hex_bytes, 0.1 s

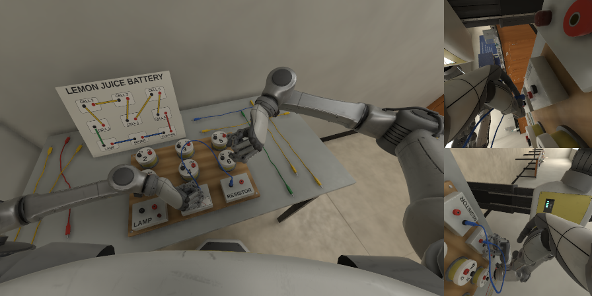R 20 386 271, -82 56 -13, 15 0 -99, 11, tips 17 31 122, 18 70 124, 7 47 80, -11 43 71. L -75 537 210, 70 50 52, -60 1 80, 0, tips 18 -40 122, 19 -62 123, 7 -48 67, -11 -46 60. Base. Camera 616, 0 81 59, 100 0 0

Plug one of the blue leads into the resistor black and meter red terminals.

800800800800800800E41800800800800800800800800800800800800800800800800800800FFF800800800800800800800800800800800800800800800
